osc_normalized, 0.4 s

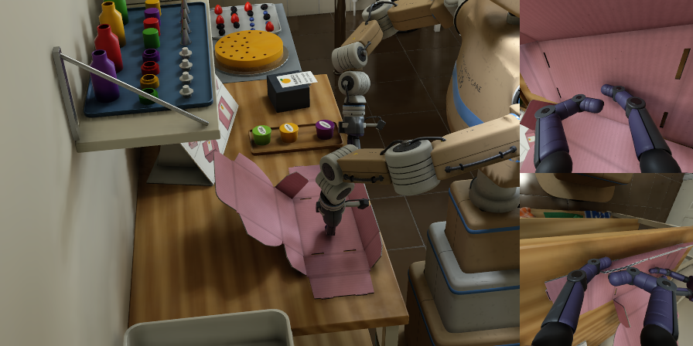R 334 -169 34, 9 50 -86, -4 87 50, 0, tips 0 0 146, 0 11 108. L 434 31 16, 0 -43 -90, 3 90 -43, 0, tips 0 0 146, 0 -12 108. Base. Camera 660 1454 1237, -4 -81 -59, -99 9 -6

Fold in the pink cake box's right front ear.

[0.317, 0.222, 0.102, 0.000, 0.000, 0.000, 1.00, 0.000, 0.006, 0.000, 0.000, 0.000, 0.000, 0.000, 0.000, 0.000, 0.000, 0.000, 0.000, 0.81, 0.000, 0.000, 0.000, 0.000, 0.000, 0.000, 0.000, 0.000, 0.000]
